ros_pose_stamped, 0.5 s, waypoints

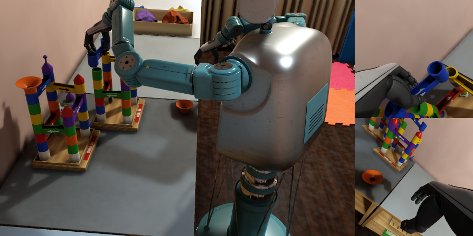R 460 -251 899, 0 0 -100, 87 50 0, 57, tips 15 11 124, 21 82 126, 4 83 126. L 663 214 1057, 0 1 -100, -86 -52 0, 20, tips 15 -27 125, 21 -61 125, 4 -62 125. Base. Camera -381 1066 1663, 50 -66 -57, -78 -63 4
right_pose: {position: {x: 0.4600, y: -0.2511, z: 0.8985}, orientation: {x: 0.502, y: 0.865, z: 0.000, w: 0.001}}
right_gripper: {position: 0.0570}
right_thumb: {thumb_x: 0.0149, thumb_y: 0.0106, thumb_z: 0.1243}
right_index: {index_x: 0.0213, index_y: 0.0825, index_z: 0.1255}
right_middle: {middle_x: 0.0039, middle_y: 0.0827, middle_z: 0.1257}
left_pose: {position: {x: 0.6633, y: 0.2143, z: 1.0569}, orientation: {x: -0.871, y: 0.491, z: 0.002, w: 0.002}}
left_gripper: {position: 0.0197}
left_thumb: {thumb_x: 0.0149, thumb_y: -0.0269, thumb_z: 0.1246}
left_index: {index_x: 0.0213, index_y: -0.0609, index_z: 0.1255}
left_middle: {middle_x: 0.0042, middle_y: -0.0622, middle_z: 0.1249}
base: {forward: 0.0000, left: 0.0000, turn_left: 0.000}

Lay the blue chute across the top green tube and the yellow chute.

right_pose: {position: {x: 0.4599, y: -0.2508, z: 0.8987}, orientation: {x: 0.502, y: 0.865, z: 0.000, w: 0.000}}
right_gripper: {position: 0.0572}
right_thumb: {thumb_x: 0.0149, thumb_y: 0.0099, thumb_z: 0.1243}
right_index: {index_x: 0.0213, index_y: 0.0821, index_z: 0.1256}
right_middle: {middle_x: 0.0042, middle_y: 0.0829, middle_z: 0.1257}
left_pose: {position: {x: 0.6858, y: 0.1952, z: 1.0414}, orientation: {x: -0.883, y: 0.468, z: -0.002, w: -0.001}}
left_gripper: {position: 0.0051}
left_thumb: {thumb_x: 0.0158, thumb_y: -0.0372, thumb_z: 0.1217}
left_index: {index_x: 0.0203, index_y: -0.0536, index_z: 0.1235}
left_middle: {middle_x: 0.0043, middle_y: -0.0600, middle_z: 0.1242}
base: {forward: 0.0000, left: -0.0001, turn_left: 0.000}
